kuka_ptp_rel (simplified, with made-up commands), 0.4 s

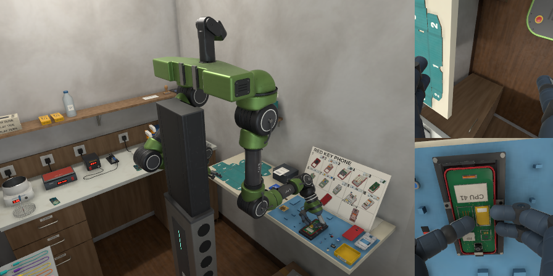R joints -4 -8 96 -41 -89 -88, 412 -275 926, 0 -2 -100, -6 100 -2, 19, tips 0 -18 130, 12 15 130, -12 20 132. L joints 8 -56 137 0 -94 0, 160 232 1010, 45 6 -89, -88 -13 -45, 126, tips 0 75 145, 12 -74 147, -12 -74 147. Torso joints 831. Base. Camera -588 -930 1931, 49 77 -41, 83 -56 -6

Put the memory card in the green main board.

R: PTP_REL {A1 5.38, A2 1.99, A3 -0.36, A4 0.18, A5 2.31, A6 -5.13}
R: GRIP(44.6)
R: SET_thumb({thumb_x 0.0, thumb_y -3.4, thumb_z 0.0})
R: SET_index({index_x 0.0, index_y 3.7, index_z 1.0})
R: SET_middle({middle_x 0.0, middle_y 0.4, middle_z -1.1})
L: PTP_REL {A1 -0.19, A2 0.02, A3 -0.01, A4 0.03, A5 -0.02, A6 0.19}
